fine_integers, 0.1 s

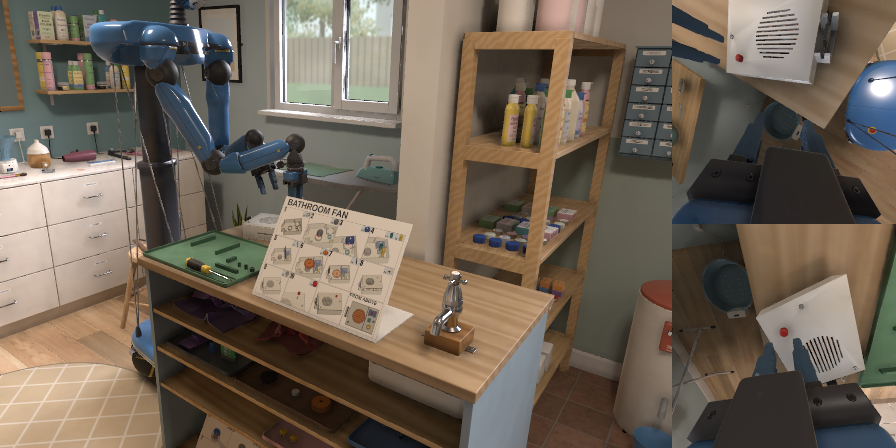R 555 -118 127, 1 0 -100, -31 -95 0, 26. L 400 -4 139, 39 -27 -88, -90 10 -43, 52. Base. Camera 1185 -1917 639, -24 92 -30, 97 26 2
55462,-11835,12693,30996,-4931,91,2642,40026,-449,13898,-18989,22281,-7243,5167,0,0,0

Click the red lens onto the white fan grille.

55471,-11837,13813,30994,-4931,70,6642,40042,-446,13972,-18987,22277,-7249,9167,-4,-19,4
